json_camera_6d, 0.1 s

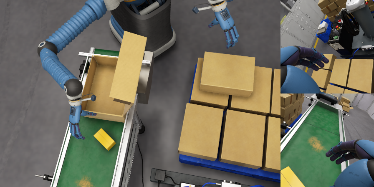R -269 165 1552, 38 51 77, -43 83 -34, 116, tips 15 -27 139, 23 111 142, 6 111 142, -11 112 137. L 373 -273 1410, 10 37 92, -56 -74 36, 116, tips 15 27 139, 23 -111 142, 6 -111 142, -11 -112 137. Camera 2343, -10 -37 -92
{"right": {"position": [-0.269, 0.165, 1.552], "rotation": [0.816, 0.202, -0.541, -0.433, 0.834, -0.342], "gripper": 0.116, "thumb": [0.015, -0.027, 0.139], "index": [0.023, 0.111, 0.142], "middle": [0.006, 0.111, 0.142], "ring": [-0.011, 0.112, 0.137]}, "left": {"position": [0.373, -0.273, 1.410], "rotation": [-0.822, 0.553, -0.138, -0.562, -0.745, 0.361], "gripper": 0.116, "thumb": [0.015, 0.027, 0.139], "index": [0.023, -0.111, 0.142], "middle": [0.006, -0.111, 0.142], "ring": [-0.011, -0.112, 0.137]}}

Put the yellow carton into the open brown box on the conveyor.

{"right": {"position": [-0.266, 0.168, 1.555], "rotation": [0.813, 0.216, -0.540, -0.444, 0.830, -0.337], "gripper": 0.116, "thumb": [0.015, -0.026, 0.139], "index": [0.023, 0.110, 0.142], "middle": [0.006, 0.110, 0.142], "ring": [-0.011, 0.111, 0.137]}, "left": {"position": [0.373, -0.273, 1.410], "rotation": [-0.821, 0.553, -0.138, -0.562, -0.745, 0.360], "gripper": 0.116, "thumb": [0.015, 0.027, 0.139], "index": [0.023, -0.111, 0.142], "middle": [0.006, -0.111, 0.142], "ring": [-0.011, -0.111, 0.137]}}
